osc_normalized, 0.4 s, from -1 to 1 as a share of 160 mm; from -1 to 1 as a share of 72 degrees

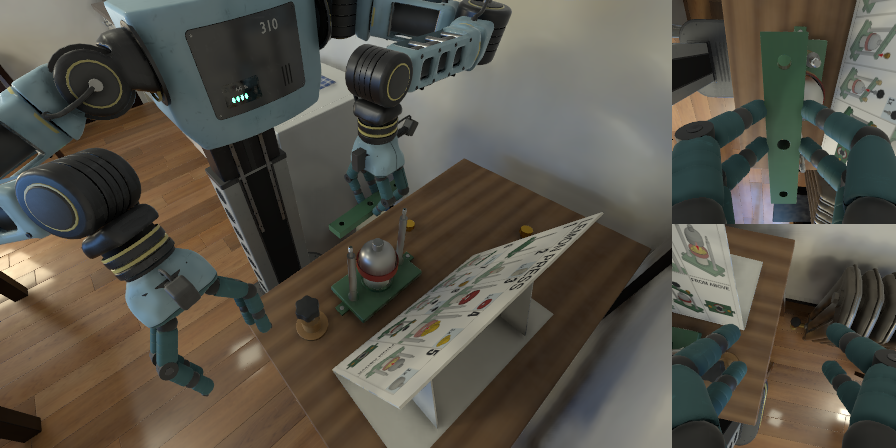R 444 -278 260, 49 10 -86, 20 -98 0, 69, tips 19 -43 131, 19 42 131, -19 43 131, -19 -42 131. L 362 55 230, 0 1 -100, 100 1 0, 24, tips 19 20 130, 19 -20 130, -19 -20 130, -19 20 130. Base. Camera 655 -251 620, -56 40 -73, 64 76 -7

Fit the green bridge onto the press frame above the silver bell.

[0.000, 0.000, 0.000, 0.000, 0.000, 0.000, -0.24, 0.000, 0.000, 0.000, 0.000, 0.000, 0.000, 0.000, 0.000, 0.000, 0.000, 0.000, 0.000, -0.002, -0.010, -0.017, -0.001, -0.001, -0.004, 0.84, 0.000, 0.000, 0.000, 0.000, 0.000, 0.000, 0.000, 0.000, 0.000, 0.000, 0.000, 0.000, 0.000, 0.000, 0.000]
